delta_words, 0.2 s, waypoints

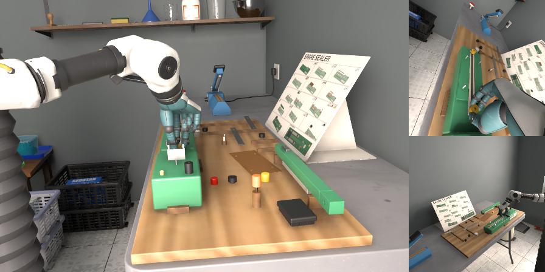R -74 226 745, -1 100 0, 33 0 94, 9, tips 15 35 124, 24 61 125, 5 58 125, -10 40 61, -21 40 55. Base. Camera 315, -1 27 96, 100 5 0

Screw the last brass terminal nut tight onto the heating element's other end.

R up 1 away 1 cw 24 close 9t503529487i497484494m500486493r500501498l500500498 B500500500
